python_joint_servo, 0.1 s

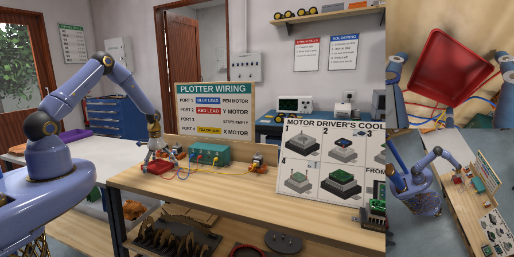R joints 4 46 -11 102 14 32 -17, 518 -106 19, 0 -1 -100, 99 -12 1, 142, tips 0 -90 142, 81 47 139, -80 46 140. Torso joints 578. Base. Camera -376 -868 485, 83 51 -24, 51 -86 -6
arm.servo_j([0.074, 0.810, -0.195, 1.787, 0.250, 0.561, -0.296])
arm.gripper.move(0.142)
arm.move_thumb(0.000, -0.090, 0.142)
arm.move_index(0.081, 0.047, 0.139)
arm.move_middle(-0.080, 0.046, 0.140)
torso.move(0.578)
base.move(0.000, 0.000, 0.000)

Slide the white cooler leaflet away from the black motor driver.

arm.move_thumb(0.000, -0.092, 0.141)
arm.move_index(0.079, 0.046, 0.141)
arm.move_middle(-0.080, 0.046, 0.141)
